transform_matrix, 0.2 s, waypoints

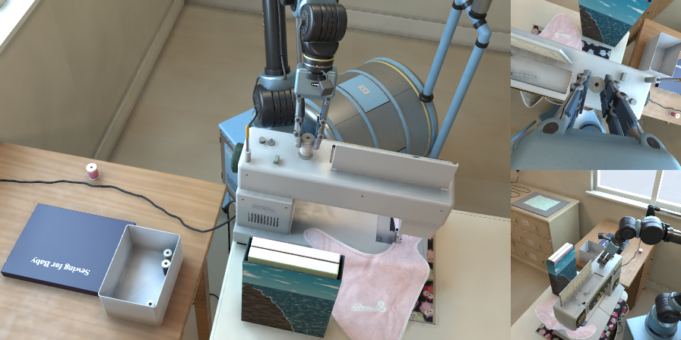R 443 354 356, 27 32 -91, 77 -64 0, 27. Camera 1025 984 1301, -36 -51 -78, -84 54 3
matrix: 0.583 0.766 0.270 0.443 0.696 -0.642 0.321 0.354 0.419 0.001 -0.908 0.356; gripper: 0.027

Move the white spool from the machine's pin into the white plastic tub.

matrix: 0.577 0.774 0.262 0.443 0.702 -0.633 0.326 0.354 0.418 -0.004 -0.908 0.394; gripper: 0.015
